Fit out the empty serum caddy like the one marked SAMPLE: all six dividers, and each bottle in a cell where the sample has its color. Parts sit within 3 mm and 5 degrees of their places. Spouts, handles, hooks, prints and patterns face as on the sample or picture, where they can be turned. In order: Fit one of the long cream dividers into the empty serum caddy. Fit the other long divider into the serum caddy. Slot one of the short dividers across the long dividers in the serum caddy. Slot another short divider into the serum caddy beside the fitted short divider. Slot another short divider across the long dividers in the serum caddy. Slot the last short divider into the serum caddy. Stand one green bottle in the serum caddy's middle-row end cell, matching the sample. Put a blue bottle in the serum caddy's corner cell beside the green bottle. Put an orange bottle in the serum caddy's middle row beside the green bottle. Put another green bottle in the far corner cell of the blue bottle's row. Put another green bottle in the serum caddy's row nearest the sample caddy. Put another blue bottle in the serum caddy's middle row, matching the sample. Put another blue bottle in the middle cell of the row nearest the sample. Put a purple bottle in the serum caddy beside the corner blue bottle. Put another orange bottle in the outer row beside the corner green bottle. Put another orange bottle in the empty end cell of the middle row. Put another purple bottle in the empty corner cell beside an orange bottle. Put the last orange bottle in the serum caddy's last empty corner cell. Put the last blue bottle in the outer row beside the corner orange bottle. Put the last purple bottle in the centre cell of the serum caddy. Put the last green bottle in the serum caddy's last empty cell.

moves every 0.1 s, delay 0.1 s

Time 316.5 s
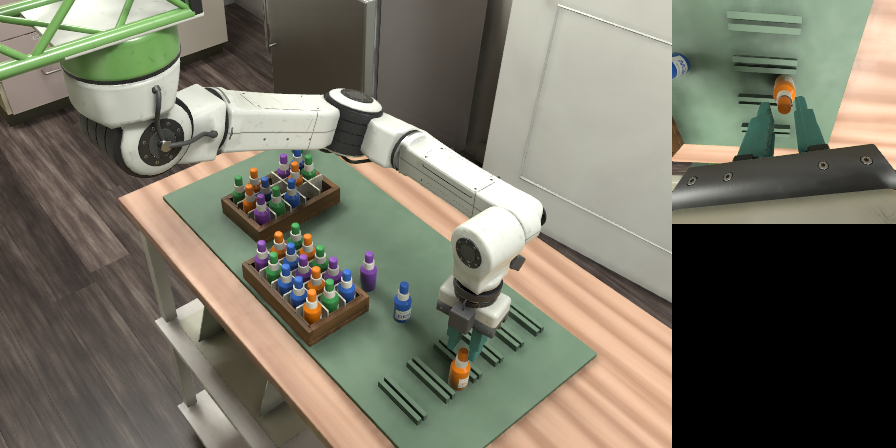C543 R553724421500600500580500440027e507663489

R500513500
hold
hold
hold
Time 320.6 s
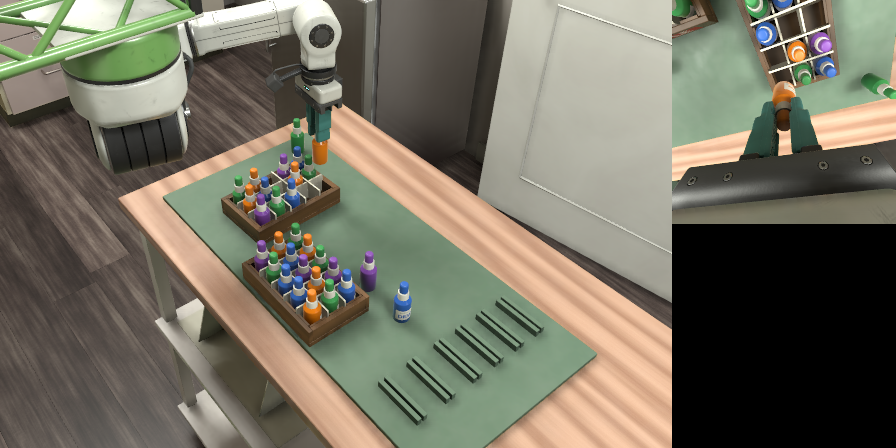C543 R493703537500600500445500583018e412650523

hold
R500501499
R500507498
R500515497
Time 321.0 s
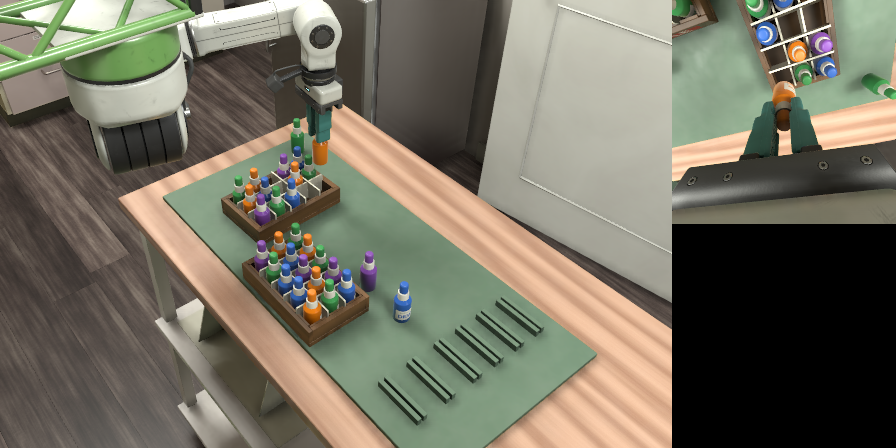C543 R493704537500600500445500583018e412651523

R501524498e500510497
R500529499e500512496
R500525500e500512496
R500520500e500510497
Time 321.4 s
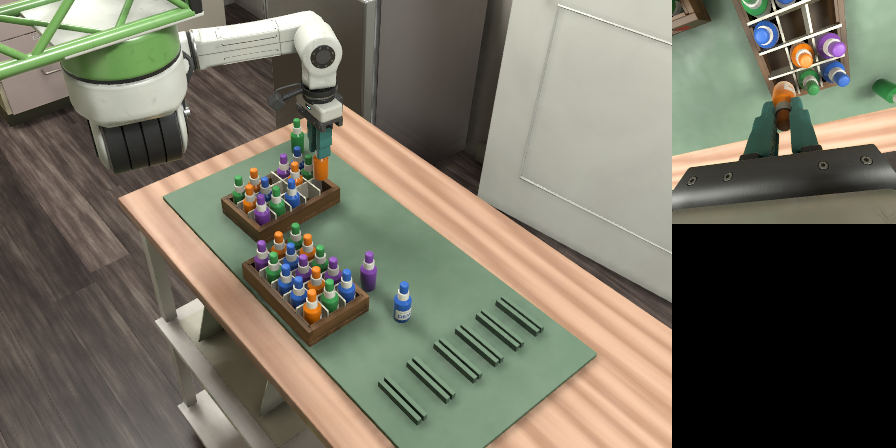C543 R493714536500600500445500583018e412655522

R500522500
R500527500
R500523500
R500516499
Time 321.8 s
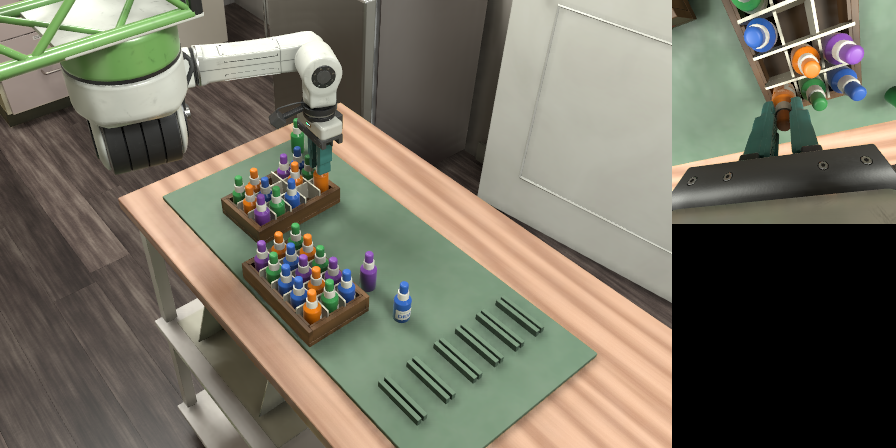C543 R493724537500600500445500583018e412660521

R500507499
R500502500
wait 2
R500500500500500500510
R500500500500500500508
hold
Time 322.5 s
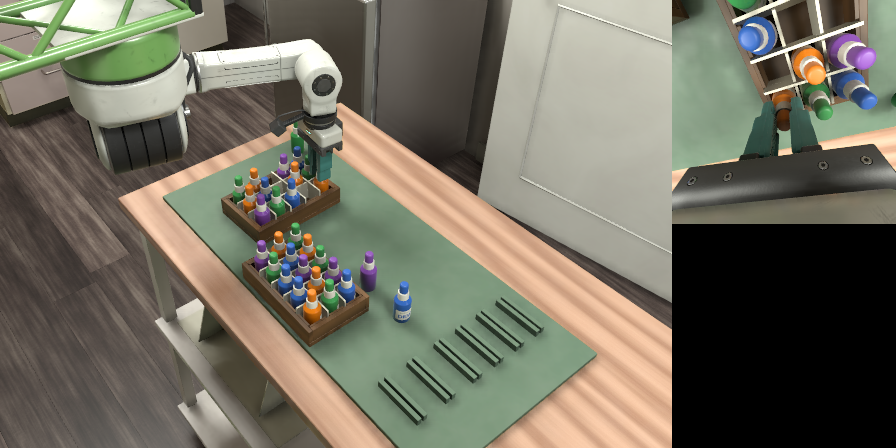C543 R493727536500600500445500583018e412663520

hold
hold
hold
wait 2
R500491500
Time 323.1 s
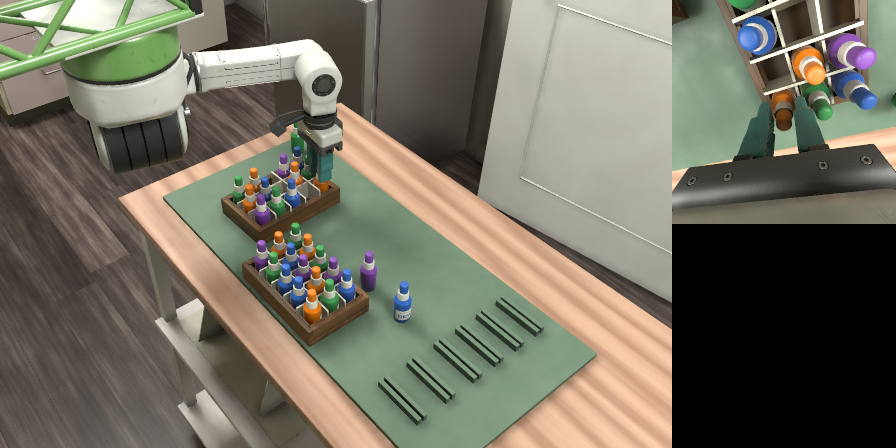C543 R493727537500600500445500583026e412663520

R500481499
R501473496
R504472490e501484506
R512478474
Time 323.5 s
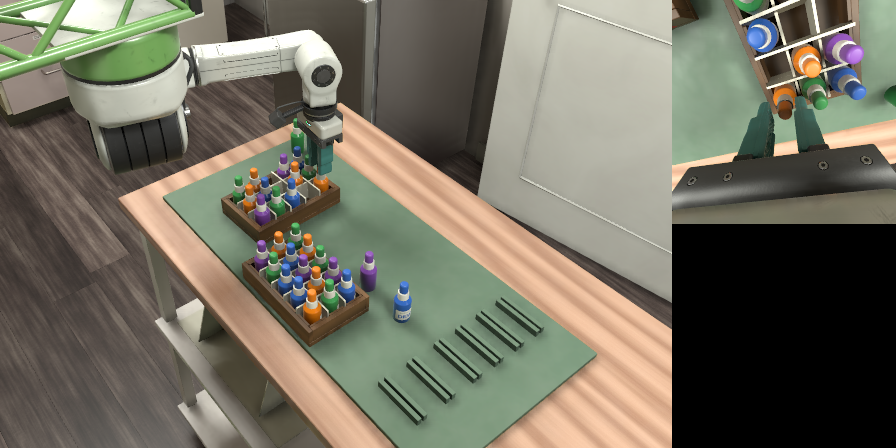C543 R493721536500600500445500583026e412660521

R520486457
R527494444500501500500
R529498439e533508504
R529500437500501500500
